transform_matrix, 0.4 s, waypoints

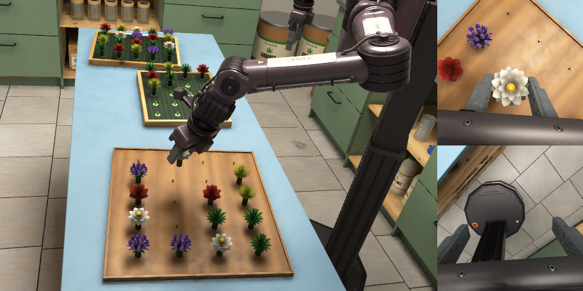R 307 -155 205, 0 0 -100, 0 -100 0, 110. L 362 570 121, 40 -14 -91, -34 -94 0, 45. Base. Camera -7 1368 780, 27 -77 -57, -90 -42 14
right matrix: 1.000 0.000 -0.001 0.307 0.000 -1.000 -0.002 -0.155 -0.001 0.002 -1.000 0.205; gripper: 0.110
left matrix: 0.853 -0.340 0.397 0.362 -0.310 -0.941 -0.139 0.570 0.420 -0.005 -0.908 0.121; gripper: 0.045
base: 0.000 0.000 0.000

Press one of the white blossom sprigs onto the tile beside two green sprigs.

right matrix: 1.000 0.000 -0.002 0.308 0.000 -1.000 -0.001 -0.155 -0.002 0.001 -1.000 0.205
left matrix: 0.861 -0.317 0.398 0.428 -0.287 -0.949 -0.134 0.430 0.420 0.001 -0.908 0.120; gripper: 0.032
